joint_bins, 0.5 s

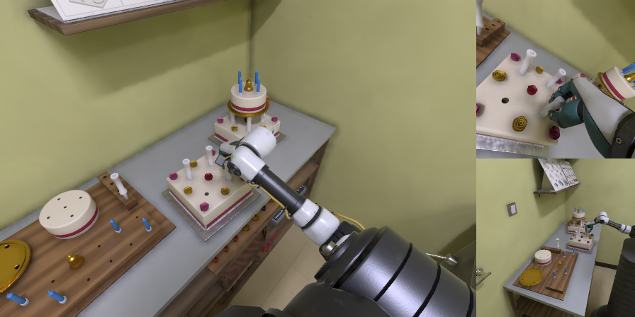R joints 4 36 111 25 -71 20, 481 -387 153, 10 1 -100, 99 -13 10, 6, tips 15 35 124, 24 60 126, 6 52 124, -10 43 56, -22 42 51. Torso joints 451. Base. Head -41 44. Camera 53 -59 717, 54 -47 -70, -66 -76 0

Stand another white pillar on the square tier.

128 128 128 128 128 128 46 126 111 132 131 150 133 128 134 128 128 127 129 128 128 128 128 128 128 128 128 128
